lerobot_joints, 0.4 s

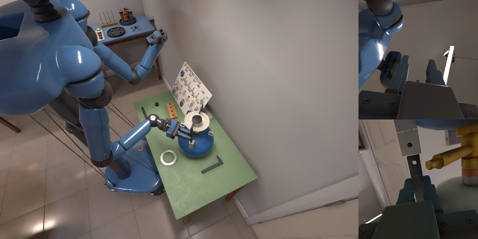R joints -21 -27 121 -77 -68 -98, 408 -305 251, 68 -71 -19, 72 70 0, 19. L joints 4 22 118 131 -89 117, 385 69 639, -43 -79 44, 86 -22 45, 33. Torso joints 705. Base. Camera 196 -726 1046, 21 56 -80, 91 -40 -4
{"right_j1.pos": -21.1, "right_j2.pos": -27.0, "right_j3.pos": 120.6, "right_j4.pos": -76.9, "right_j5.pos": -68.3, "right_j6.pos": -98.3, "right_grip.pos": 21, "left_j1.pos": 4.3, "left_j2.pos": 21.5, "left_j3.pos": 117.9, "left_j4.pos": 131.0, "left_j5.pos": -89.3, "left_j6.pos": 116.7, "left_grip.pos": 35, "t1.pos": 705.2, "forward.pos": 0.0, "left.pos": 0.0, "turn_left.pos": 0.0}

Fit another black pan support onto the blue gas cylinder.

{"right_j1.pos": -21.2, "right_j2.pos": -27.0, "right_j3.pos": 120.1, "right_j4.pos": -77.1, "right_j5.pos": -68.1, "right_j6.pos": -97.5, "right_grip.pos": 10, "left_j1.pos": 4.3, "left_j2.pos": 21.5, "left_j3.pos": 118.0, "left_j4.pos": 131.0, "left_j5.pos": -89.3, "left_j6.pos": 116.7, "left_grip.pos": 35, "t1.pos": 705.3, "forward.pos": 0.0, "left.pos": 0.0, "turn_left.pos": 0.0}
